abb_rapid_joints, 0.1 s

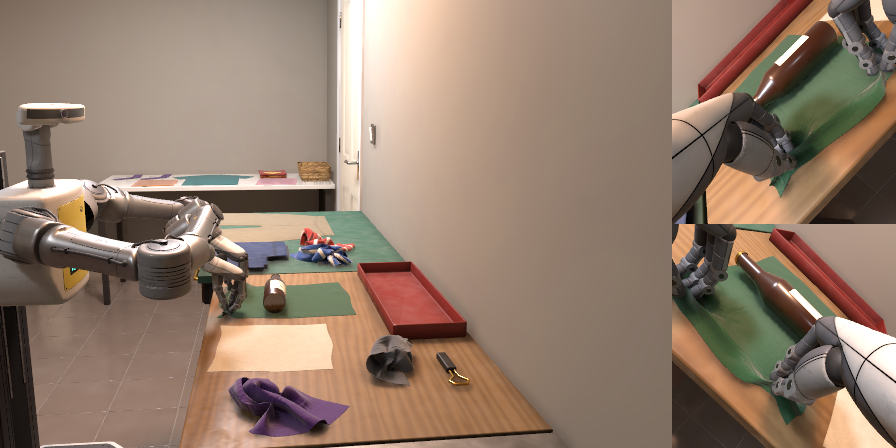R joints 73 50 -63 123 -127 85 -106, 519 -62 18, 0 0 -100, 98 22 0, 0, tips 17 43 135, 25 56 136, 8 56 136, -11 52 132. L joints 58 56 -64 142 39 -89 80, 520 114 18, 0 0 -100, -97 25 0, 0, tips 18 -45 134, 25 -62 133, 9 -55 136, -11 -54 132. Torso joints 554. Base. Camera 622 -1627 571, 11 97 -21, 99 -11 1
T_ROB_R: MoveAbsJ [73.4,50.0,-62.9,123.2,-126.9,84.9,-105.7], vmax, fine, tool0;
T_ROB_R: g_MoveTo 0.0;
T_ROB_R: Set_thumb [17.2,43.0,135.1];
T_ROB_R: Set_index [25.4,55.8,136.2];
T_ROB_R: Set_middle [7.8,56.2,136.2];
T_ROB_R: Set_ring [-11.0,51.6,131.6];
T_ROB_L: MoveAbsJ [57.5,55.5,-64.0,142.4,39.0,-88.6,79.6], vmax, fine, tool0;
T_ROB_L: g_MoveTo 0.0;
T_ROB_L: Set_thumb [17.5,-44.7,134.5];
T_ROB_L: Set_index [24.7,-62.0,133.4];
T_ROB_L: Set_middle [8.8,-54.5,136.4];
T_ROB_L: Set_ring [-11.0,-54.4,131.5];
Set_torso [553.9];
Set_base [0.0,0.0,0.0];

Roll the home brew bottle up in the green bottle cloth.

T_ROB_R: MoveAbsJ [74.5,50.4,-62.2,122.2,-124.7,84.9,-106.8], vmax, fine, tool0;
T_ROB_R: g_MoveTo 0.1;
T_ROB_R: Set_thumb [21.5,77.2,118.4];
T_ROB_R: Set_index [20.0,34.6,126.2];
T_ROB_R: Set_middle [5.9,44.6,130.3];
T_ROB_R: Set_ring [-11.0,51.8,131.4];
T_ROB_L: MoveAbsJ [59.3,56.1,-62.5,142.4,43.0,-89.2,79.3], vmax, fine, tool0;
T_ROB_L: Set_thumb [21.1,-76.4,118.8];
T_ROB_L: Set_index [23.0,-51.4,129.3];
T_ROB_L: Set_middle [5.7,-41.3,129.9];
T_ROB_L: Set_ring [-11.0,-54.8,131.6];
